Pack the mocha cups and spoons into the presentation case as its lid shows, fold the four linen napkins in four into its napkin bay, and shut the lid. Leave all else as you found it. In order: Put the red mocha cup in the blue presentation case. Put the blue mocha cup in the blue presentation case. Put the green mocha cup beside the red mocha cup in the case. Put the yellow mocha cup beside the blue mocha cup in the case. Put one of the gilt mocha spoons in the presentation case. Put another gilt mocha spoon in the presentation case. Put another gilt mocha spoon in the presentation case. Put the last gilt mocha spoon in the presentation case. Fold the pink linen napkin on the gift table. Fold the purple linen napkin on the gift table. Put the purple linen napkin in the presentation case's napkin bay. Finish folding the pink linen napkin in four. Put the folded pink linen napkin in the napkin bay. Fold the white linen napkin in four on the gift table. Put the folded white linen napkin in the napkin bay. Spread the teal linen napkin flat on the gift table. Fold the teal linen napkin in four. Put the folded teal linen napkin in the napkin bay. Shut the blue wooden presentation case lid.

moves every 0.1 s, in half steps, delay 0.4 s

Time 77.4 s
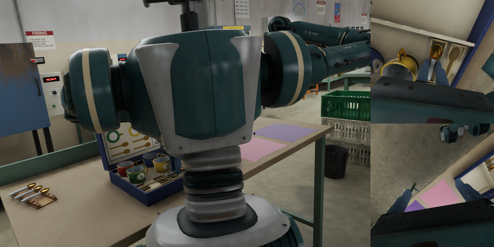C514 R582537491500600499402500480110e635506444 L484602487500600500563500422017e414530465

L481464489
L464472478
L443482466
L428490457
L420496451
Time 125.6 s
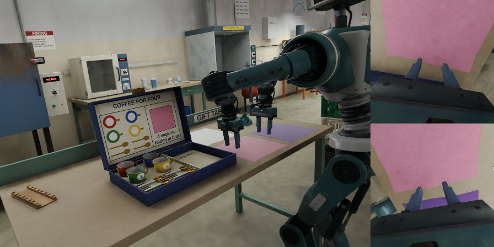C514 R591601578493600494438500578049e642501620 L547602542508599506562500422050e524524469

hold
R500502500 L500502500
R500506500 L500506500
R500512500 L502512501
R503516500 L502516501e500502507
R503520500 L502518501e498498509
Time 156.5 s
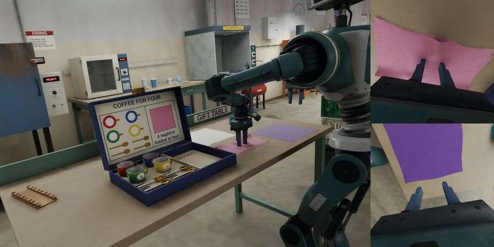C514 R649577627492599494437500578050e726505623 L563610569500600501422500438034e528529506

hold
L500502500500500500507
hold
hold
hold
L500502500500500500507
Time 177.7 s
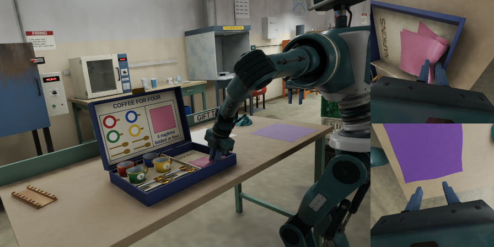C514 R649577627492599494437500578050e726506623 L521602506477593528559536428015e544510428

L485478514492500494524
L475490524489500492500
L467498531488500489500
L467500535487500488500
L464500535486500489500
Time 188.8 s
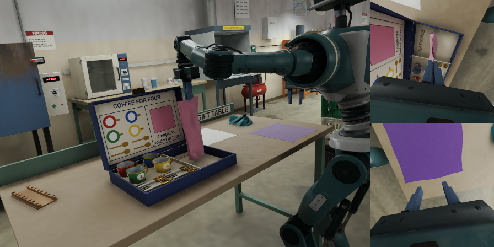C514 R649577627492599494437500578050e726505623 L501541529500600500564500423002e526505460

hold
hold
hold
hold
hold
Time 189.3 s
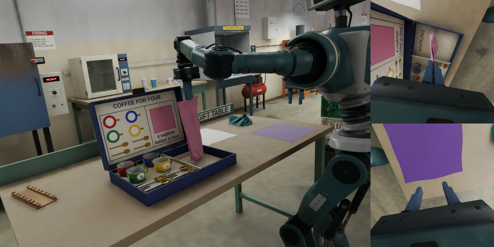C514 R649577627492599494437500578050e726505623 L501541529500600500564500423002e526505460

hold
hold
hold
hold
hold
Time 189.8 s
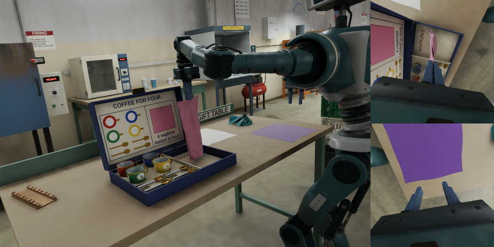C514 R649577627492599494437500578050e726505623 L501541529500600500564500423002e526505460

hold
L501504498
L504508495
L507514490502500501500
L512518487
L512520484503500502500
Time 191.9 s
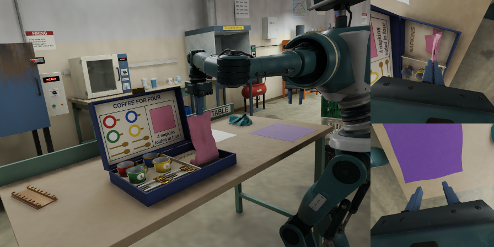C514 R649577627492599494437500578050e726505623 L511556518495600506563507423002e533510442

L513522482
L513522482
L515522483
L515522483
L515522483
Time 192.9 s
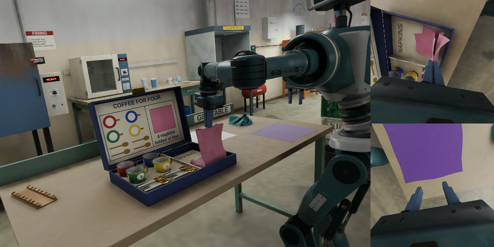C514 R649577627492599494437500578050e726505623 L519567508494600508563510423002e541511431

L510526487495500496500
L507526490494500495500
L504520495495500496500
L502512497497500498500
L501506498
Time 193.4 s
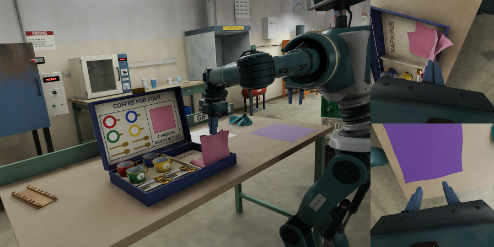C514 R649577627492599494437500578050e726505623 L522573504494600508563509423002e545510427

hold
L500500500
hold
hold
hold
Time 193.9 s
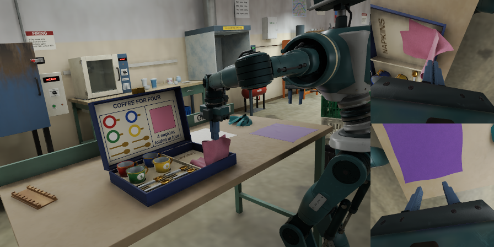C514 R649577627492599494437500578050e726505623 L524578502497600504563505423002e544510428

hold
L498494503
L494486508
L489476514498500499500
L484468518
L483462523498500499500
L482460521498500499500
L482458524497500498500
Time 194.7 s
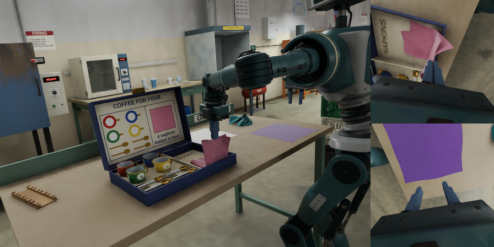C514 R649577627492599494437500578050e726505623 L523576503497600504563505423002e543511429

L481460523
L481460523498500499500
L482460521498500499500
L483458523
L483458523498500499500
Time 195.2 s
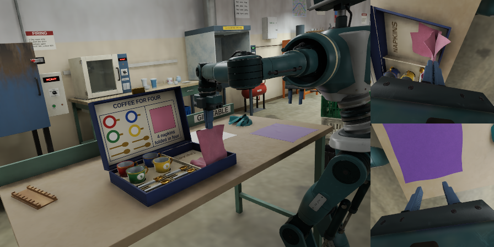C514 R649577627492599494437500578050e726505623 L519567509498600502564502423002e538511434

L487456518
L490454513498500499500e489486522
L496452509
L497450508
L498450506
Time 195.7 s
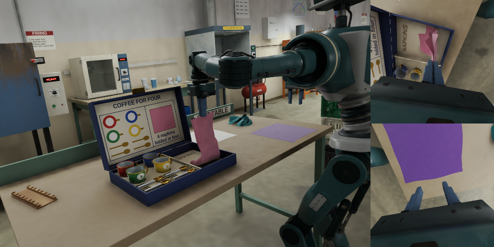C514 R649577627492599494437500578050e726505623 L514556515500600500564501423002e533510442

L499450504
L501452506
L502454507500502500500
L509464514500508500500
L519474521500514500500e494484518
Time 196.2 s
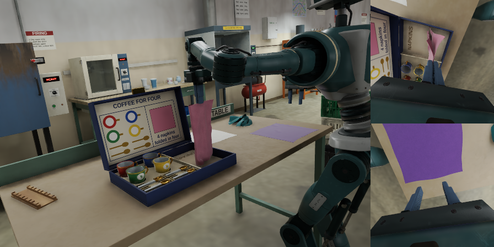C514 R649577627492599494437500578050e726505624 L512543517500600500564500423002e531507447

L531488528500522500500
L541494535500526500500
L546500539500528500500
L546504539500530500500
L546504539500530500500
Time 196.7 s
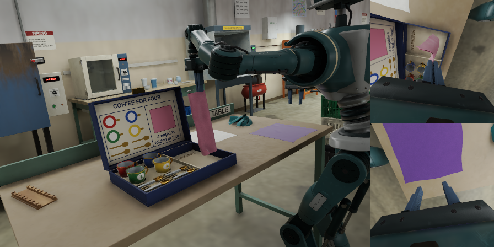C514 R649577627492599494437500578050e726505623 L514532520500600500560500420002e529504451

L546502539500530500500
L547502537501530498500
L546504539501530498500
L546504539500530500500
L546502539500528500500
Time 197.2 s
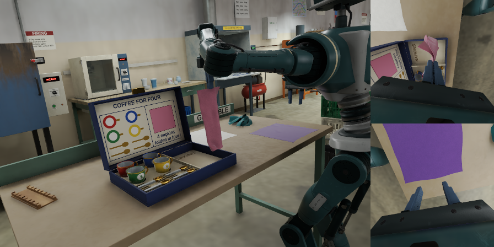C514 R649577627492599494437500578050e726505623 L526532530499600500537500407002e526502459

L546502539500528500500e495488544
L546502539500530500500
L546502539500530500500
L547502537500530500500
L546502539500530500500
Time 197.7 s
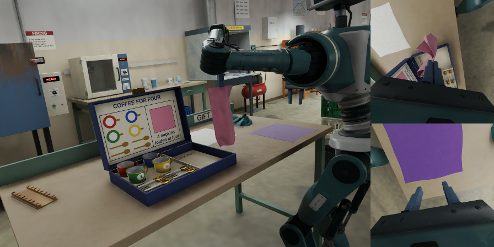C514 R649577627492599494437500578050e726505623 L538533540500600500511500401002e524501470

L546502539500528500500
L546502539501528498500
L546502539501530498500
L546502539500530500500e509484549
L546504539500530500500e514470548
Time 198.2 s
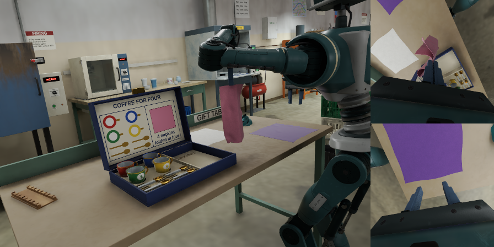C514 R649577627492599494437500578050e726505623 L550534550500600499483499401002e523499483

L546502539502528501500e516472546
L547502537502528501500
L546502539500530500500
L546504539500530500500
L546502539501530498500
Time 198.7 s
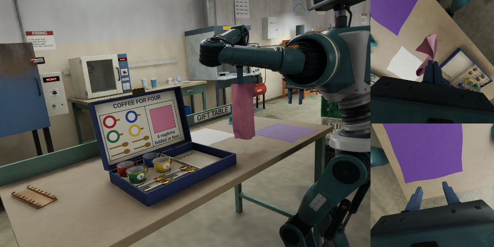C514 R649577627492599494437500578050e726505623 L562534561500600499458500409002e525495497

L546502539501530498500
L544504538500530500500
L542506534500526500500
L537508530500516500500
L530512527
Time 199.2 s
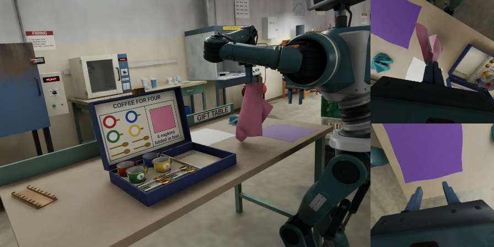C514 R649577627492599494437500578050e726505623 L575535571500600500435500424001e530493511

L527516525
L525516523
L525516521
L525516521
L525516521
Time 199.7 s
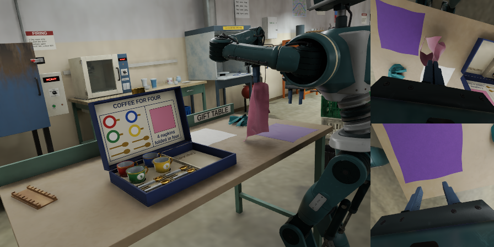C514 R649577627492599494437500578050e726505623 L585537579500600500422500437001e536494523

L523516519e517498520
L517512515
L510506510
hold
hold
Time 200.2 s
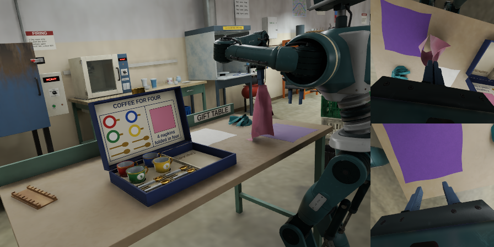C514 R649577627492599494437500578050e726505623 L592541585500600500422500437001e541495530

L500500500
hold
hold
hold
hold
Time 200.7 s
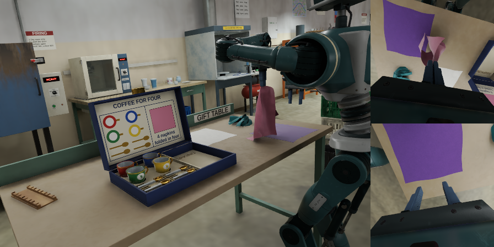C514 R649577627492599494437500578050e726505623 L594543587500600500422500437001e543495533

hold
hold
hold
hold
hold
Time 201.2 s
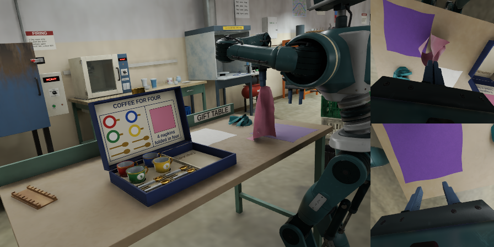C514 R649577627492599494437500578050e726505623 L594543587500600500422500437001e543495533

hold
hold
hold
hold
hold
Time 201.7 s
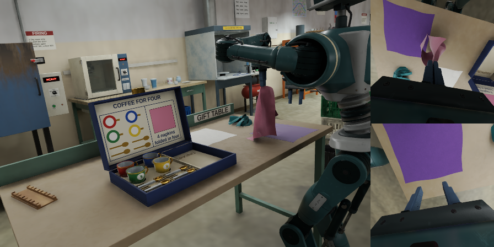C514 R649577627492599494437500578050e726505623 L594543587500600500422500437001e543495533

hold
hold
hold
hold
hold
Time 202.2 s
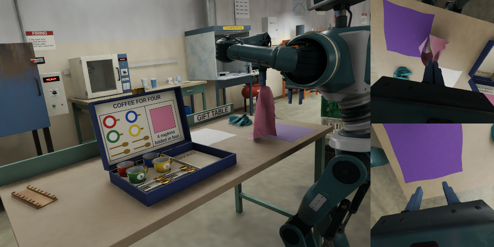C514 R649577627492599494437500578050e726505623 L594543587500600500422500437001e543495533

hold
hold
L497502498
L492506494
L484514488
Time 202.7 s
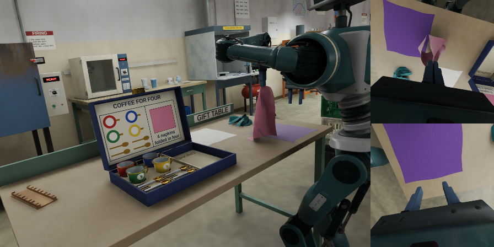C514 R649577627492599494437500578050e726505623 L594543587500600500422500437001e543495533

L480518483
L475520479
L475522479
L474522478
L474522478
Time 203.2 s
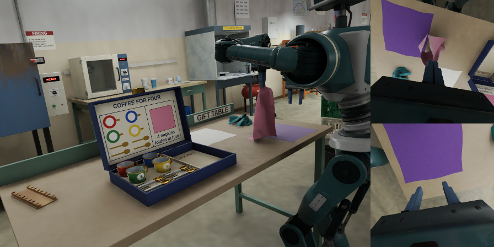C514 R649577627492599494437500578050e726505623 L593544586500600500422500437001e542496531

L474520478
L474518478
L473518480
L471520479
L472520477
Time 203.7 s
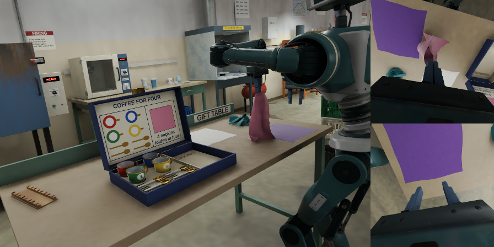C514 R649577627492599494437500578050e726505623 L586550581500600500422500437001e536500524

L474518478
L474518478
L472520477
L472520477
L473518480
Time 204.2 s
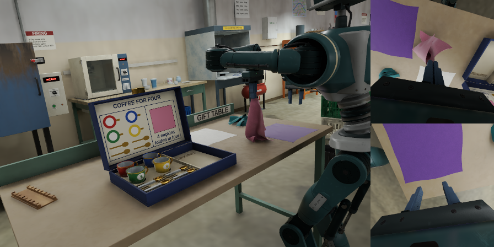C514 R649577627492599494437500578050e726505623 L579555575500600500422500437001e531503517

L474520481
L474522478
L474522478
L474522478
L475522479
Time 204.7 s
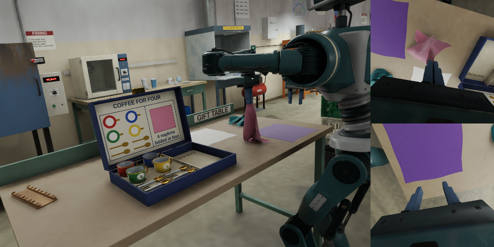C514 R649577627492599494437500578050e726505623 L572560569500600500422500437001e527506508

L475522479
L474522481
L475522479
L474522478
L474522478e495502469
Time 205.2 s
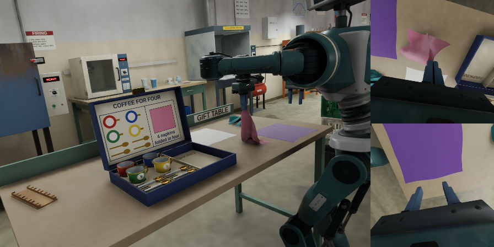C514 R649577627492599494437500578050e726505623 L565566563500600500422500437001e524509500

L475522479
L474522481
L474524481
L476526482
L477526481
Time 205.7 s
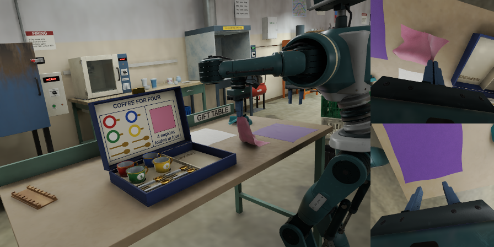C514 R649577627492599494437500578050e726506623 L558572558500600500422500437001e523512491

L475526479
L477526481
L476526482
L476526482
L477526481
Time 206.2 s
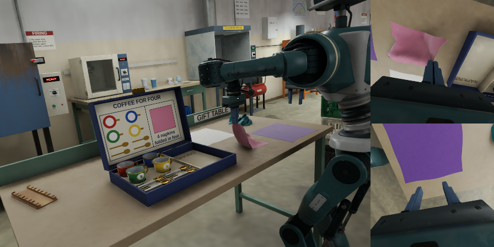C514 R649577627492599494437500578050e727506623 L552578553500600500422500437001e522514484

L477524481
L479522482
L484518488
L489512492
hold
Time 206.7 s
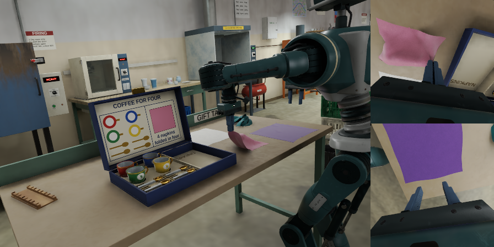C514 R649577627492599494437500578050e727506623 L546585548500600500422500437001e523516477

hold
hold
hold
L500504500
L498510499503500500500
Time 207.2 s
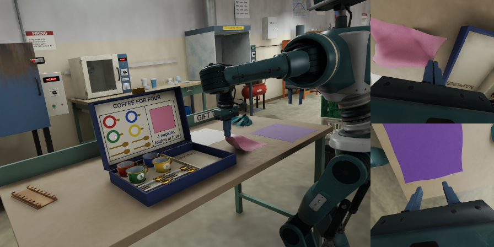C514 R649577627492599494437500578050e727506623 L542589545500600500422500437001e523517474

L496518495504500498500
L494524491504500495500
L494530491504500495500
L495532494505500494500
L493532492505500494500
L493530492505500494500
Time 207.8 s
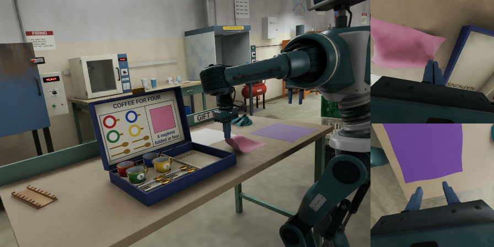C514 R649577627492599494437500578050e726506623 L541592544501600502422502437001e523518473

L494530491505500496500
L493530492505500496500
L493530492505502494500
L495528494505500494500
L496522495
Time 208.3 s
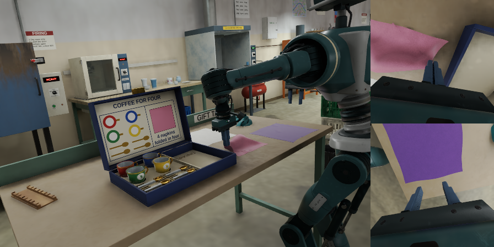C514 R649577627492599494437500578050e726506623 L540600542507600505423509437001e524521469

L498512496501500498500
L498506499
L500502500
hold
hold
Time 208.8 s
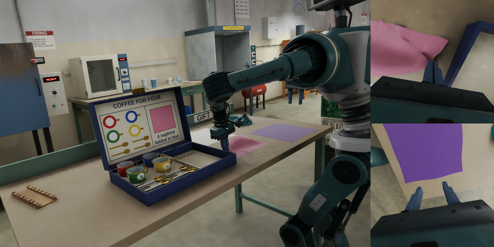C514 R649577627492599494437500578050e726506623 L539607540511599509423514437001e525523466

L500500500501500498516
hold
L500500500500500500500
L500500500
hold
hold
